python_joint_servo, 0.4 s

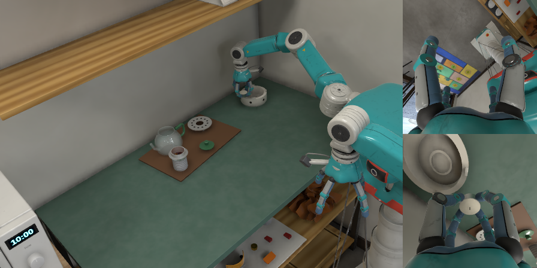R joints 85 131 -124 63 -57 71 98, 45 -820 93, -1 0 -100, 94 33 -1, 31, tips 0 -22 122, 23 0 123, 0 22 122, -22 0 122. L joints 113 39 -63 84 -65 109 -14, 413 71 343, 0 0 -100, 0 -100 0, 126, tips 0 73 123, 73 0 123, 0 -73 123, -73 0 123. Torso joints 427. Base. Camera 1030 553 1109, -38 -71 -59, -83 54 -12
right.servo_j([1.478, 2.291, -2.172, 1.099, -0.994, 1.244, 1.704])
right.gripper.move(0.031)
right.move_thumb(0.000, -0.022, 0.122)
right.move_index(0.023, 0.000, 0.123)
right.move_middle(0.000, 0.022, 0.122)
right.move_ring(-0.022, 0.000, 0.122)
left.servo_j([1.971, 0.685, -1.099, 1.460, -1.136, 1.899, -0.249])
left.gripper.move(0.126)
left.move_thumb(0.000, 0.073, 0.123)
left.move_index(0.073, 0.000, 0.123)
left.move_middle(0.000, -0.073, 0.123)
left.move_ring(-0.073, 0.000, 0.123)
torso.move(0.427)
base.move(0.000, 0.000, 0.000)

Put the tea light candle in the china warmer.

right.servo_j([1.570, 2.311, -2.379, 0.874, -0.890, 1.266, 1.596])
right.gripper.move(0.017)
right.move_thumb(0.000, -0.005, 0.113)
right.move_index(-0.004, 0.000, 0.107)
right.move_middle(0.000, -0.004, 0.108)
right.move_ring(0.004, 0.000, 0.108)
